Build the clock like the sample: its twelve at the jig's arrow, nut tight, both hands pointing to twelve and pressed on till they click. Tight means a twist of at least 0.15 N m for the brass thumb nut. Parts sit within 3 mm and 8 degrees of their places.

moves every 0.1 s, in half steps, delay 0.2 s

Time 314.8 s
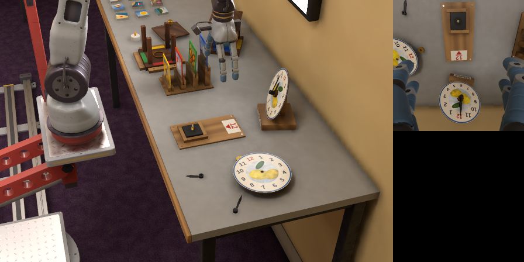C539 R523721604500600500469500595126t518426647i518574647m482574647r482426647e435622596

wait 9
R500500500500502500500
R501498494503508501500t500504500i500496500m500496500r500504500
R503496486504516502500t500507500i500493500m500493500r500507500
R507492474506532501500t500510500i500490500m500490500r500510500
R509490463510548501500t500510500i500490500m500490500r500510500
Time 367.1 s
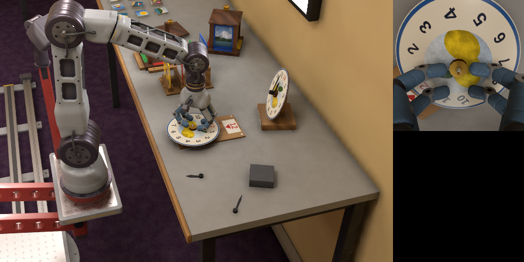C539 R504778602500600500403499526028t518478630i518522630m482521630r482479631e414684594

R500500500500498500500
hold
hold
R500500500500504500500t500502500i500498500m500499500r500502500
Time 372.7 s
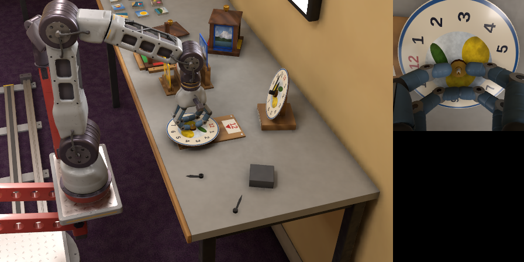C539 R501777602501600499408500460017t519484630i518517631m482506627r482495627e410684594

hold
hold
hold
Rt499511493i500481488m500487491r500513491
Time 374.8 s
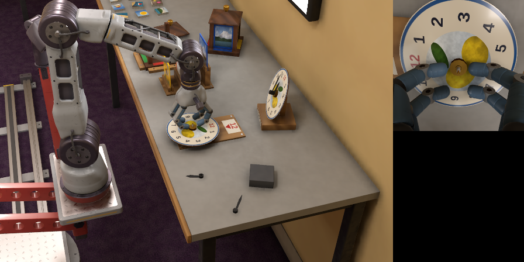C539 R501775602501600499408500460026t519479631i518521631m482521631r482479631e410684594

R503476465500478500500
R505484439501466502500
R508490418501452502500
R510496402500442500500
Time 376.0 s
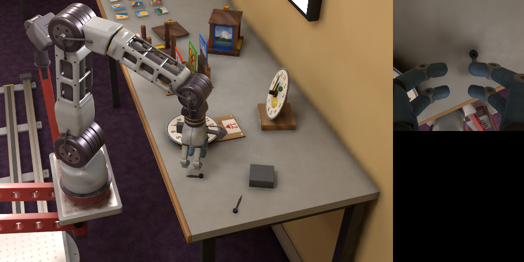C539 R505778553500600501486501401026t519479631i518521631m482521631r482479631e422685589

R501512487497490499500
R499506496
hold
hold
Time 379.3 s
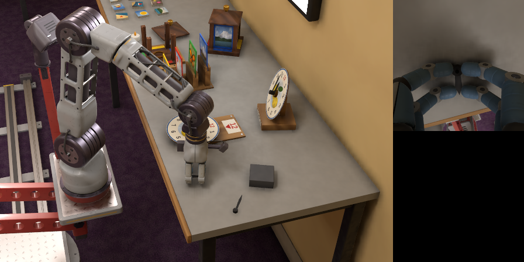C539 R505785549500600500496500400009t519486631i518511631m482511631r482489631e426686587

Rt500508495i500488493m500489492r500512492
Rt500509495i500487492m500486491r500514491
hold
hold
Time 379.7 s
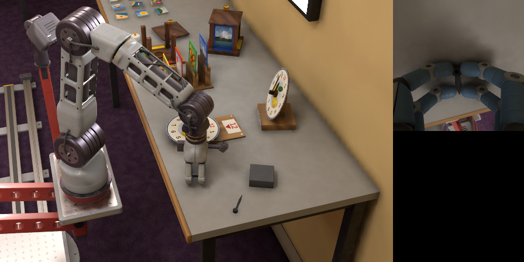C539 R505785549500600500496500400008t519486630i518511631m482511631r482489631e426686587

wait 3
R500498500
R499494503500496500500
R500484507500484500500t499507497i500489494m500488492r500513492
R502476513500468500500t499505497i500491495m500490493r500511493
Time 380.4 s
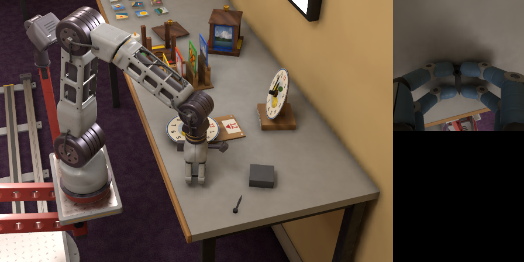C539 R505785549500600500497500400008t519487630i518511631m482511631r482489631e426686587

R500470522500444500500
R500466529500424500500
R500464536500408500500t500506497i500490495m500488493
R500464540500400500500t501507497i500489494m500487492r500512493
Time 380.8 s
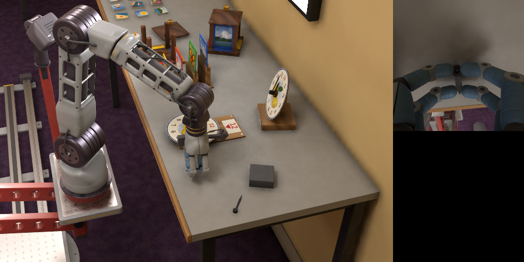C539 R505779554500600500534500406008t518486630i518511631m482511631r482490631e423685589

R500464540500398500500t501508496i500488493m500486491r500513492
R500466540500398500500i500487492m500485490r500514491
R500472543501396502500
R502478547501396502500
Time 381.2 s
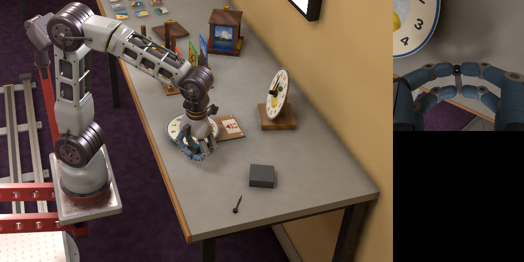C539 R506772561500600500584500446008t519487631i518511631m482511631r482490631e419685591

R501486549500396500500
R501494552500398500500
R501500552501398502500
R502500554501396502500
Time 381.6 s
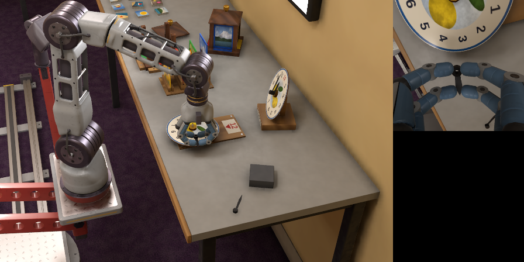C539 R506768573500600500596500528008t519487631i518510631m482511631r482490631e415684593

R502500554500396500500
R500502555500398500500
R500504555501398502500
R501502552501400502500
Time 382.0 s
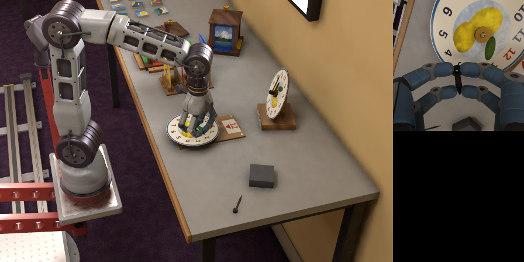C539 R506768584500600499550501586008t519487631i518510631m482511631r482490631e414684594

R501504545502412499500
R500504536502428499500
R500504526500450500500
R501504516500472500500
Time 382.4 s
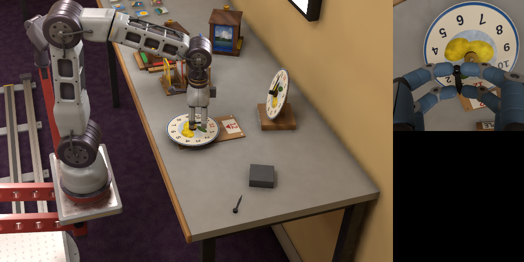C539 R506769594500600500488500599008t519487631i518510631m482511631r482490631e414684594

R502502506500488500500t499506496i500489494m500487491r500512492
Rt499505498i500491496m500489493r500510494
R500500500t499505497
Ri500491495
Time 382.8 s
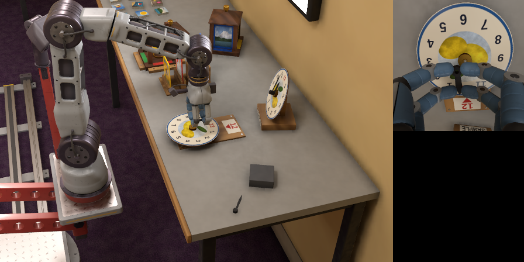C539 R507769596500600499475501597008t518486631i518510631m482511631r482490631e414684594

hold
R499502503502502499500
R497504507503504501500
R497504509501504502500
R497506509
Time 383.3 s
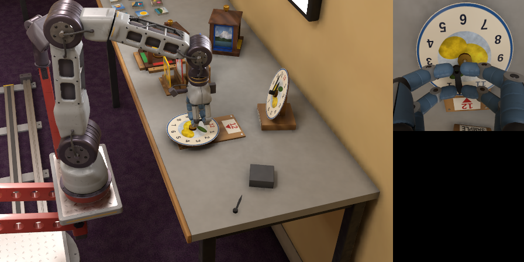C539 R506769596500600500476500597008t518486631i518510631m482511631r482490631e414684594

R497508509
R497508507
R497508507
R498508504
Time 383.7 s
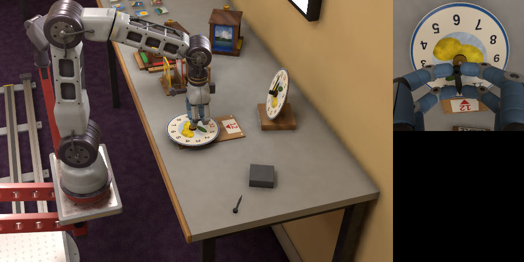C539 R506771599500600500477500597008t518486631i518510631m482511631r482490631e414684594

R499508503
R500508500
R500508500
R500506500
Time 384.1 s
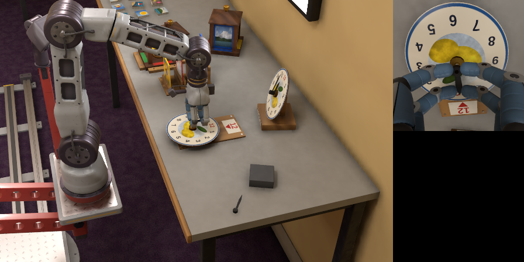C539 R505772599499600500477500597008t518486631i518510631m482511631r482490631e414684594

R500506500
R500506500
R500506500
R500506500
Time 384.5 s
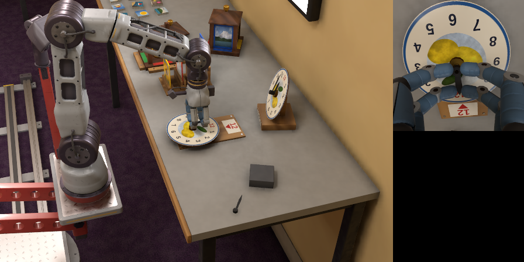C539 R505774599500600500477500597008t518486631i518510631m482511631r482490631e415684594

R500506500
R500506500
R500506500
hold
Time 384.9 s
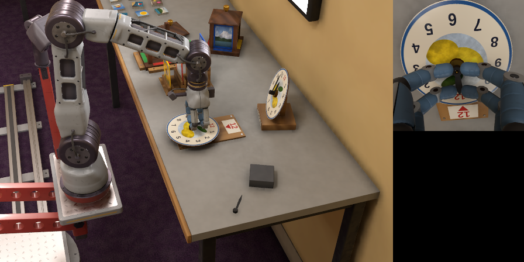C539 R505775599499600500477500597008t518486631i518510631m482511631r482490631e415684594

R500504500
hold
R500502500
Rt501507496i499490494m499487491r499511493
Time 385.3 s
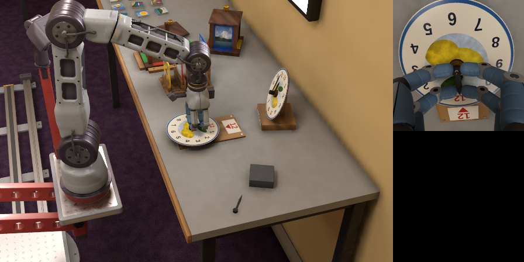C539 R505776599500600500477500597008t518486631i518510631m482511631r482490631e415684594

Rt501506497i499491495m499488492r499511494
Rt500507496i499490494m499487491r499512493
R500502500i499490494m499486491r499512493
R500504500t500512493i499483489m499480485r499519487
R500506500499500498500t500515491i499479486m499476482r499522484
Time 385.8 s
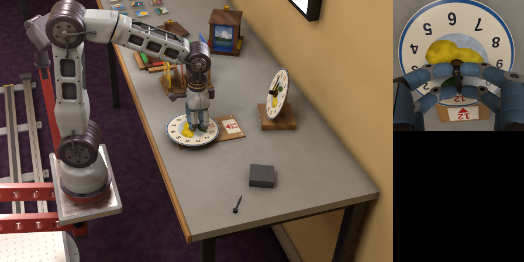C539 R505776599499600500477500597008t518486631i518510631m482511631r482490631e415684594

R500508500501500497500t500517489i499476483m499474479r499525481
R500510500t500516489i499474480m499472475r499527479
R500512500501500497500i499473479m499470473r499528478
R500514500501500497500t500516490i499473479m499470473r499528478
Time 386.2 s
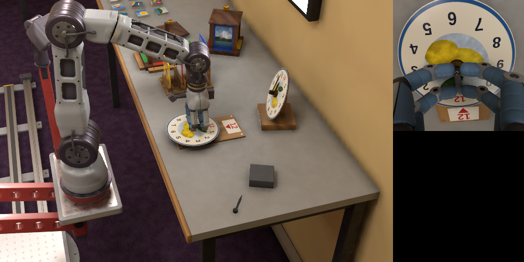C539 R506776599500600500477500597006t518488629i518510630m482511631r482490630e415684594

R500514500501500497500i499473480m499470473r499529478
R500516500501500497500t500515491i499473480m499470472
Rt500516489i500472479m500471476r500528478
hold
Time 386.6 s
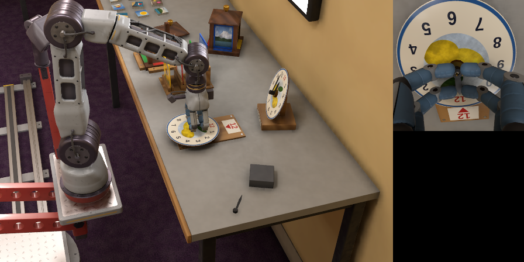C539 R506777599502600501477500597006t519489628i518510630m482511631r482489630e414684594

R500512500
R500506500498500501500
R501498502498500504500t499515491i500475483m500476479r500525480
R506496501t499514493i500478485m500477482r500524482
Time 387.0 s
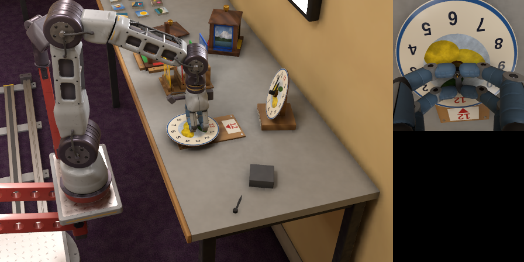C539 R505777599502600501477499597000t519491626i518506627m482505628r482494627e414684594

Ri500477484
Rt500514491m500476481r500525481
Rt500515490i500477482m500474480r500526480
hold
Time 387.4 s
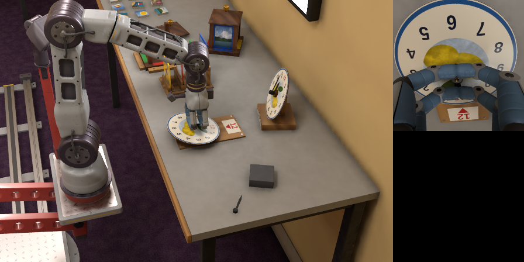C539 R505776599501600500477500597000t518493627i518503627m482506628r482495628e414684594

R504502499t500516489
R507498500i500476480m500473478
R509494499r500527478
R509492499t501516489
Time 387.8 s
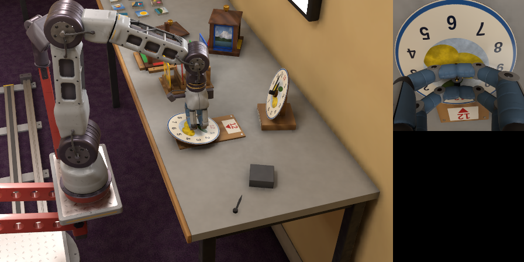C539 R505776599501600500477500597000t518494628i518503628m482505629r482495629e414684594

R507492500t501516488i500475479
R507494500t500517487m500472477
R504498499i500475477r500528477
Rt499517486i500475477m500471476
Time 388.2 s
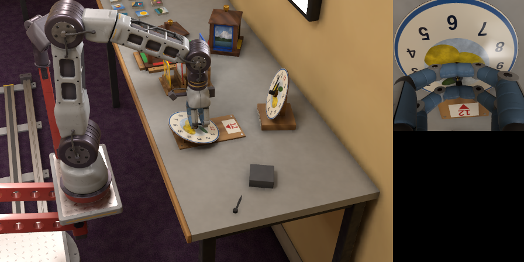C539 R506774599501600500477500597000t519494629i518502629m482506630r482496629e415684594

R503504501t500517486i500474476r500529476
hold
R504506499
R504508499t500518485m500470475r500529475
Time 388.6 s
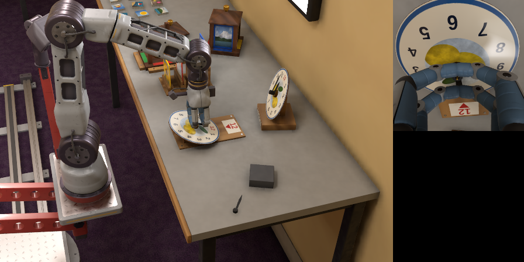C539 R506774599501600500477500597000t518495630i518502630m482505630r482496630e415684594

R504508499500500500500
R503500501t500512491i500482485m500478484r500520485
Rt500511492i500484487m500481486r500518487
Rt500518485i500473475m500470474r500530474
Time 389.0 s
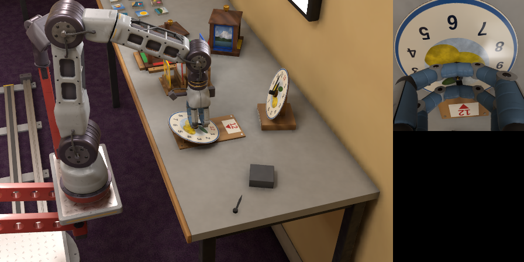C539 R506774599500600500477500597000t518495630i518502630m482505631r482496631e415684594

hold
Rt500510493i500486489m500483488r500516489
Rt500507495i500489492m500486492r500513492
R504502499t500508494i500489491m500486491r500513491
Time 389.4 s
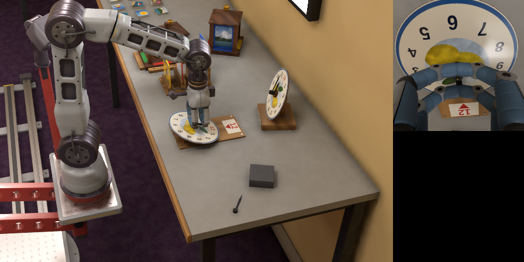C539 R506774599500600500477500597000t518495630i518502631m482505631r482496631e415684594

R504504499t500509493i500487490m500484489r500515489
R504506499t500518484i500473474m500470473r500530473
R504508499
R506510501r500530474
R506510501
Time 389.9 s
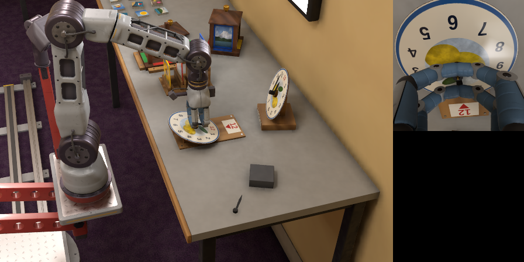C539 R506774599500600500477500597000t518496630i518502630m482505631r482495631e415684594

Rt500508494i500488491m500485490r500514490
R506504501
R506500501t500509494i500487490m500484489r500516489
R504496499t500511492i500484487m500481486r500519486
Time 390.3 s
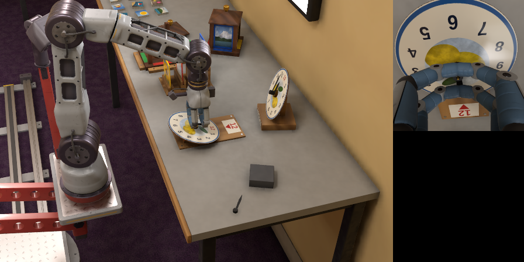C539 R506774599500600500477500597000t518496630i518502630m482505631r482495631e415684594

Rr500518487
Rt500509493i500486489m500483488r500516489
Rr500517488
Rt500510493
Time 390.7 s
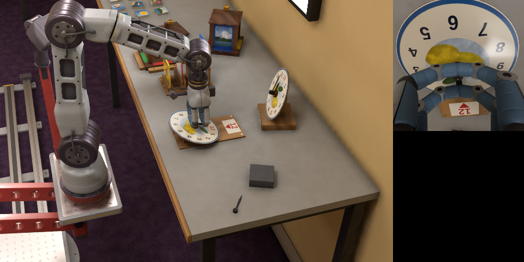C539 R506774599500600500477500597000t518496630i518502630m482505631r482495631e415684594

R500500500i500485488m500482487
hold
hold
Rt500511492i500484487m500481486r500518487
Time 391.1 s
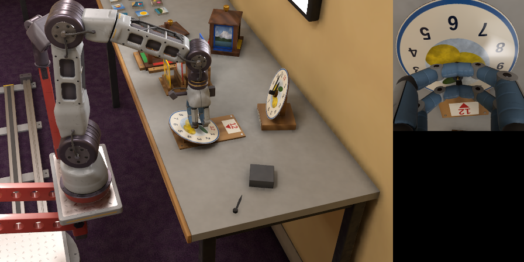C539 R506774599501600500477500597000t518496630i518503630m482505631r482495631e415684594

R500500500
Rr500519487
Rt500510492m500482486r500518487
Ri500485487
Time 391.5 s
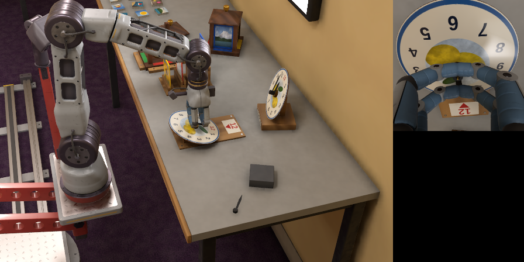C539 R506774599501600500477500597000t518496630i518503630m482505631r482495631e415684594

Rt500509492i500486487m500483486r500517487
Rt500504494i500491491m500489490r500511490
R503500501t500493499i500505497m500503496r500497496
Rt500483501i500518501m500515500r500485500
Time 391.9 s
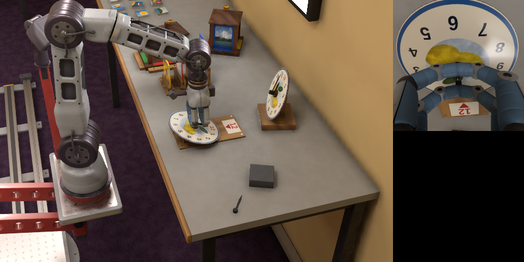C539 R506774599501600500477500597000t518495630i518503630m482505630r482495630e415684594

Rt500481503i500522502m500517501r500482502
Rt500488502i500518503m500513503r500486503
Rt500497500i500507501m500505501r500494501
Ri500501500r500499500
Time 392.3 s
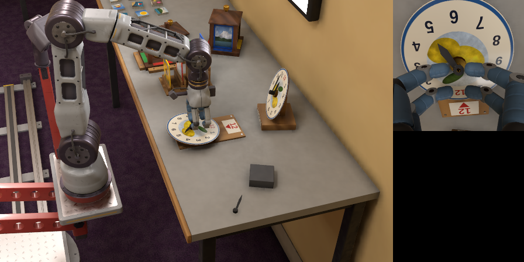C539 R507774599501600500477500597028t518477631i518521631m482520630r482480630e415684594

Rt500502500i500498500r500501500
Rm500499500
Rt500502500i500498500
Ri500498500r500501500
Rm500499500r500501500
hold
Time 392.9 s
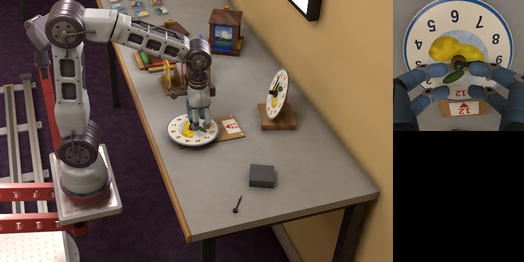C539 R506774599501600500477500597024t518480631i518520631m482520631r482480630e415684594

hold
R502500499498512501500t500501500i500499500m500499500r500501500
R501500497498530501500
R500500493501552502500
R499500488500572500500
R498500487500586500500
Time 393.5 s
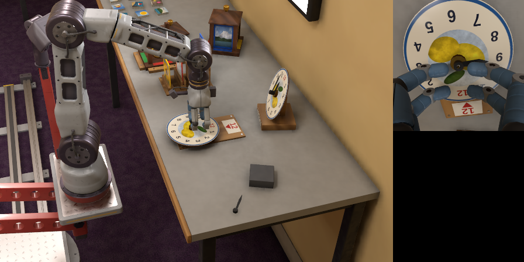C539 R507774598500600499492501600023t518481631i518519631m482519631r482481630e415684594

R496502486500594500500
R495504489500588500500
R494506492500574500500
R494506494500554500500
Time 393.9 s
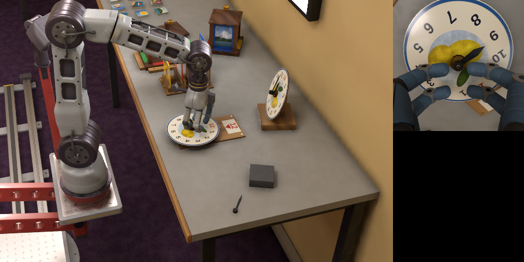C539 R506774596500600500553500585022t518481631i518519631m482519631r482481630e415684594

R495506496500536500500
R498504497500520500500
hold
hold
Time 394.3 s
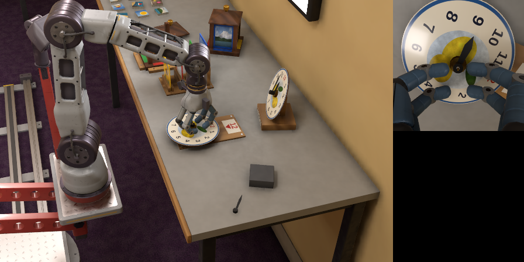C539 R505775595499600500579500561022t518481631i518519631m482519631r482481630e414684594

hold
Rt500503500i500496500m500497500r500503500
Rt500504500i500495500m500495500r500505500
Rt500504500i500495500m500495500
Rt500504500i500495500m500495500r500505500
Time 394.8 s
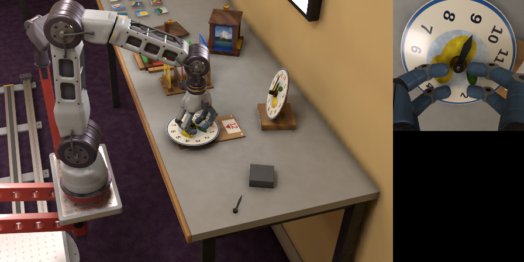C539 R505775594499600500580500560019t518482631i518517631m482518631r482482630e414684594

Rt500503500i500495500m500495500r500505500
Rt500503500i500495500m500495500r500505500
Rt500499500i500500499m500495500r500505500
Ri500501499m500495500r500505500
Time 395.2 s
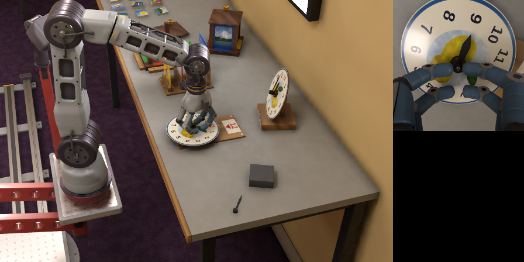C539 R505775594499600500580500560010t518487631i518512631m482512631r482488630e414684594

Rm500495500r500505500
Rt500501499i500499499m500499499r500500499
Rt500505498i500493497m500495497r500505497
Rt500509496i500488494m500490493r500509494
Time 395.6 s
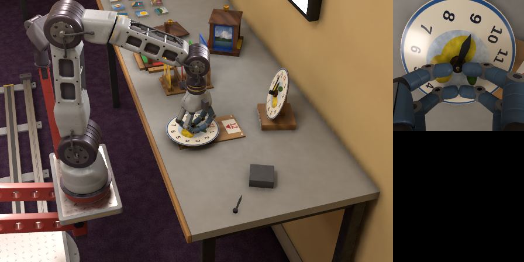C539 R505775594499600500580500560011t518486631i518513630m482507631r482493631e414684594

Rt500509495i500486493m500488492r500512493
Rt500507496i500488494m500490494r500510494
Rt500508496i500487493
Ri500486492m500489493r500511493
